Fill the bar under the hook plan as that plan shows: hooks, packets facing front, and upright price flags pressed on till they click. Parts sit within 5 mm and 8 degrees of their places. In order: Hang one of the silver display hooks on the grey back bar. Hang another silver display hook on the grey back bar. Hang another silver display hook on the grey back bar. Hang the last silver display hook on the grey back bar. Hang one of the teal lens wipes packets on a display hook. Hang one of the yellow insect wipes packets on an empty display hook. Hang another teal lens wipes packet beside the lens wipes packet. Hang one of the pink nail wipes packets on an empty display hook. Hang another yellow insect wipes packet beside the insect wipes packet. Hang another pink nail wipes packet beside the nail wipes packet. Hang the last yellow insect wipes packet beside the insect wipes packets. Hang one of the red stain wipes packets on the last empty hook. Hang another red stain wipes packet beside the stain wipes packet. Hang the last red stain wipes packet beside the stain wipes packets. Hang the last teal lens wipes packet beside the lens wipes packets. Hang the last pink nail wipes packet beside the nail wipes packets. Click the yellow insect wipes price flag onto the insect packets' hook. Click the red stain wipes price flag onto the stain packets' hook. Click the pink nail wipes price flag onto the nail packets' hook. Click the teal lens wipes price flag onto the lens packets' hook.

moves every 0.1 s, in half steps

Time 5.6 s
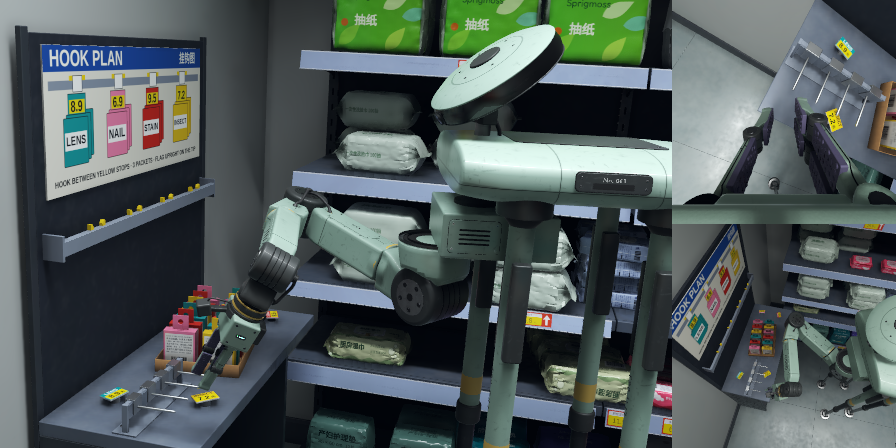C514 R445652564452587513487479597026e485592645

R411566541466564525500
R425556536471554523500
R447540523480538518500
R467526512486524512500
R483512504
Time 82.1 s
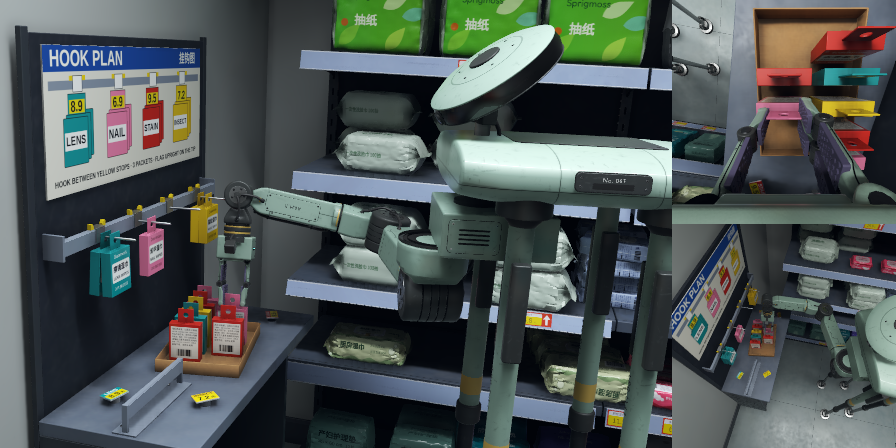C514 R445653674498598479400500510035e535608674

R500396500e491422490
R498374499500502500500e492406484
R500372500500508500500
R498388499500520500500
R498408499500532500500
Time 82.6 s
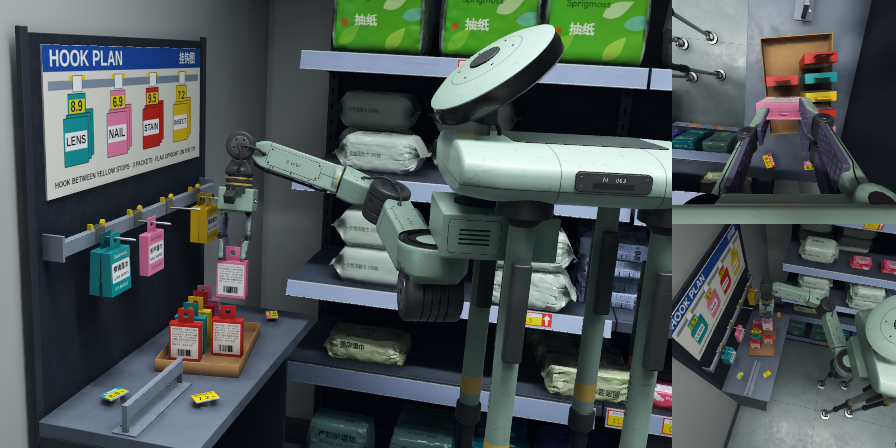C514 R445621674496598480402500519035e532590670

R495430491500546500500
R485444483500560500500
R470454462500574500500
R458462444500586500500e495466485
R447468428500594500500
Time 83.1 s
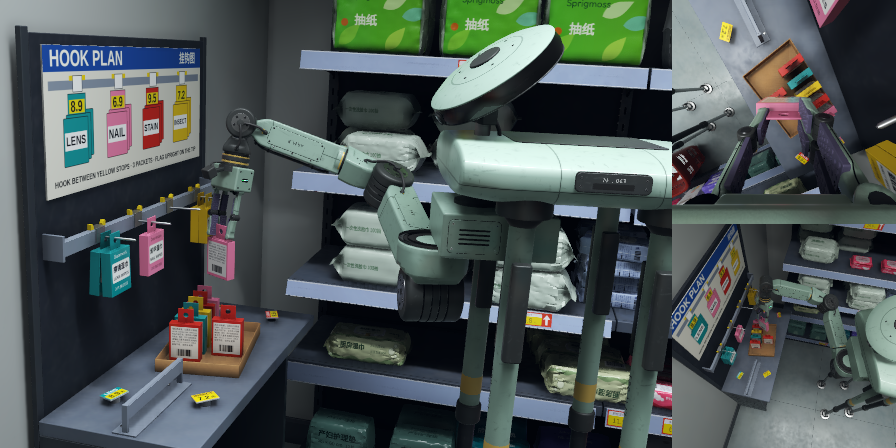C514 R440609667487598485425500566035e533580667

R441472423499596502500e474468480
R440474421499596502500e458480482
R442476422497594501500e444494483
R446478428497588501500e440488477
R454480438499576502500e441492475
